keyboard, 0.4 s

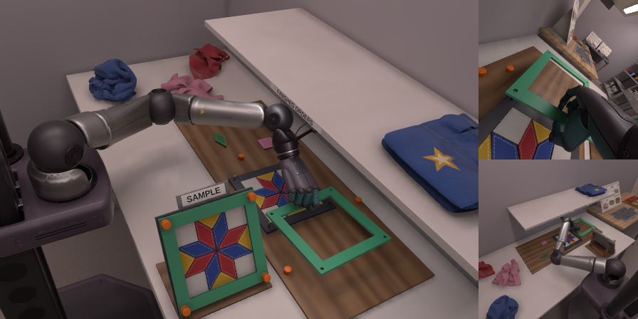R 216 790 777, 6 99 -10, 47 -12 -88, 12, tips 17 28 106, 19 65 109, 6 45 62, -10 42 56, -22 41 51. Base. Camera 851, 4 64 77, 100 -7 0

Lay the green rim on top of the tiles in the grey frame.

> a35 w66 x12
